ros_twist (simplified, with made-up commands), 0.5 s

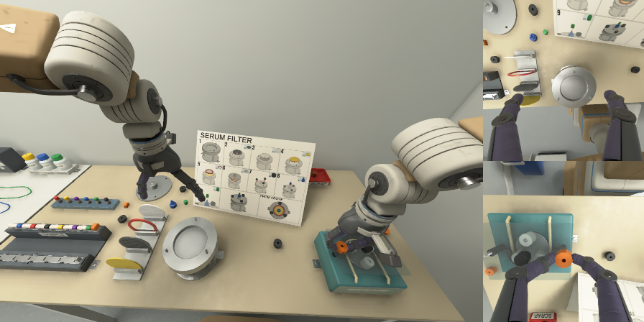R 305 -247 122, 0 0 -100, 2 100 0, 20, tips 0 -18 145, 0 18 146. L 362 191 230, 0 0 -100, 0 -100 0, 126, tips 0 75 146, 0 -74 147. Base. Camera 109 4 554, 78 3 -63, 4 -100 0

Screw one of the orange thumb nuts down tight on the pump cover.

right_twist: {linear: {x: 0.000, y: 0.000, z: 0.000}, angular: {x: 0.01, y: 0.00, z: -0.96}}
right_gripper: {position: 0.005}
right_thumb: {thumb_x: 0.000, thumb_y: 0.000, thumb_z: 0.000}
right_index: {index_x: 0.000, index_y: 0.000, index_z: 0.000}
left_twist: {linear: {x: 0.000, y: 0.000, z: 0.000}, angular: {x: 0.00, y: 0.00, z: 0.00}}
left_gripper: {position: 0.126}
left_thumb: {thumb_x: 0.000, thumb_y: 0.000, thumb_z: 0.000}
left_index: {index_x: 0.000, index_y: 0.000, index_z: 0.000}
cmd_vel: {linear: {x: 0.000, y: 0.000}, angular: {z: 0.000}}
